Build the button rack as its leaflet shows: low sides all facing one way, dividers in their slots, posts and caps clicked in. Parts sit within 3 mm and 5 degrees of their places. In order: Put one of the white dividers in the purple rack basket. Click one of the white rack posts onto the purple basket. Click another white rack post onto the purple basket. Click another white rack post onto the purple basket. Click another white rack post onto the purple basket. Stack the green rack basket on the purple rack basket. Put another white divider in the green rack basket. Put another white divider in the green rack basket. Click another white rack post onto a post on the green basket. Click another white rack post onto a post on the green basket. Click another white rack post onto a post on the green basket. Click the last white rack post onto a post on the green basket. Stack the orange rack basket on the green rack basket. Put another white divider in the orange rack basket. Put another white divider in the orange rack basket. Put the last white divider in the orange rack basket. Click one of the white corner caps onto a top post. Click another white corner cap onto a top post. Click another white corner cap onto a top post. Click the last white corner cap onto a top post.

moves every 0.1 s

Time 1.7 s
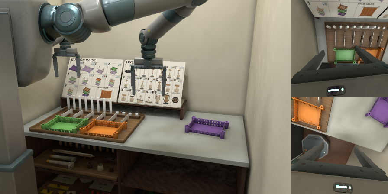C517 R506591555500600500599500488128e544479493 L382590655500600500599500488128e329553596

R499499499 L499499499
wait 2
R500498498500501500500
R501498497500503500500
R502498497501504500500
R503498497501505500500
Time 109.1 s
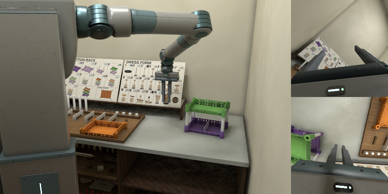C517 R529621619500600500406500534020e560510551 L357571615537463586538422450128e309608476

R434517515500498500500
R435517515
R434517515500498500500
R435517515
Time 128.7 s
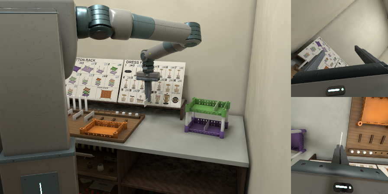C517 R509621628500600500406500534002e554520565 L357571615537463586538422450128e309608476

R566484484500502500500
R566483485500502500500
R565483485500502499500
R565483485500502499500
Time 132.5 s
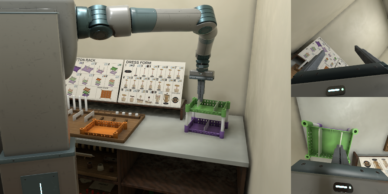C517 R580617613500600500409500541002e562505543 L357571615537463586538422450128e309608476

R500508500
R500508500
R499506500
hold
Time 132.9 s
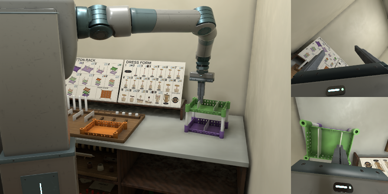C517 R580619614500600499409500541002e562506544 L357571615537463586538422450128e309608476

hold
R499501500
R499500500
R498499500501501499500
R498499500501502499500
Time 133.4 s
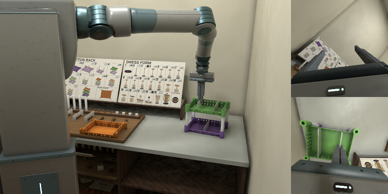C517 R580619614500600499409501542002e562506545 L357571615537463586538422450128e309608477

hold
R499499499
R499499499
R499500499
hold
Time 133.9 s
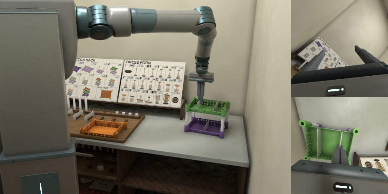C517 R580620614501600500410501543002e562506544 L357571615537463586538422450128e309608476

R499500499
hold
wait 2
R499503499500500501500
R499507499
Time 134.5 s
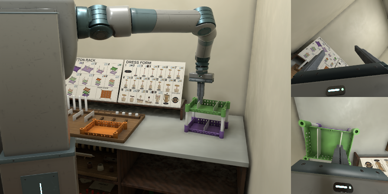C517 R580621614500600500410500543002e562506545 L357571615537463586538422450128e309608476

R500509499
R500507499500499500512
hold
hold
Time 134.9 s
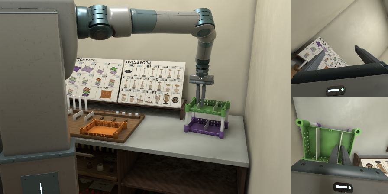C517 R580623614500600499409500542014e562508546 L357571615537463586538422450128e309608476

hold
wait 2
R499490499
R498481500
R493470502500499500500
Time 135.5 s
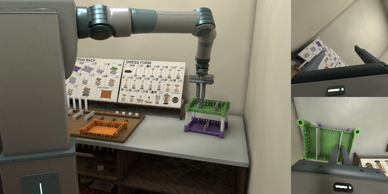C517 R580621614500600500409500542014e562507545 L357571615537463586538422450128e309608476

R485466504500496500500
R467473510499490500500
R450485516499485500516
R437496521498481500500
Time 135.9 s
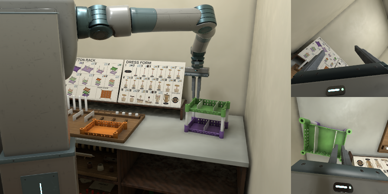C517 R571612617500600499406501533022e562504543 L357571615537463586538422450128e309608476

R432500524499480501500
R431502524499479501500
R432502523499479501500
R431502523498479500500
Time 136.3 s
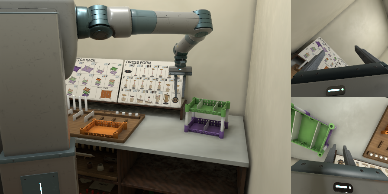C517 R552613624500600498401500513030e560509551 L357571615537463586538422450128e309608476

R431501523498479500500
R431501524498480500500
R432502523499480501500e483521538
R432502523499480501500e479519543
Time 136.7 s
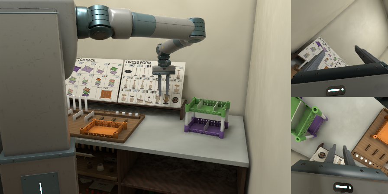C517 R526614633501600495401501486030e556517562 L357571615537463586538422450128e309608476

R432501523499479500500e476520544
R432501523499479500500
R432501524499479499500
R432502523499479500500
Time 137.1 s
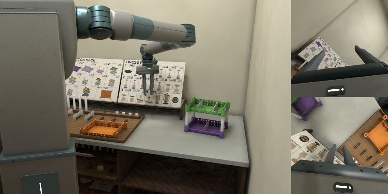C517 R504615641502600494407500463030e547524577 L357571615537463586538422450128e309609476

R432502523499479499500
R433502523499479499500
R433502523499480499500
R433502524499480499500
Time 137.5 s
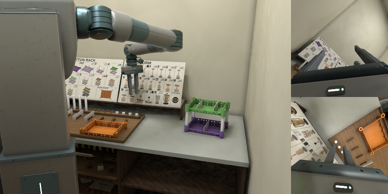C517 R481616649505600494419500442030e534531592 L357571615537463586538422450128e309609476

R432501524499479499500e448511544
R432501524499479499500
R432501524499479499500
R432502523499480499500
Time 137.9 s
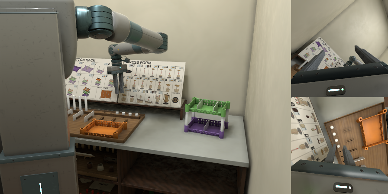C517 R459617657508599493435500424030e516534606 L357571615536463586538422450128e309608476

R433502523500480499500
R432501524500479499500
R433501524500479499500
R432501524500479499500
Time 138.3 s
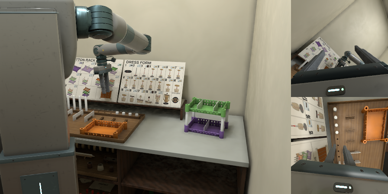C517 R436618665510599494455499411030e494537616 L357571615536463586538422450128e309608476

R433502524500480499500
R437504522501481499500
R443506520501482499500
R453508517501485499500
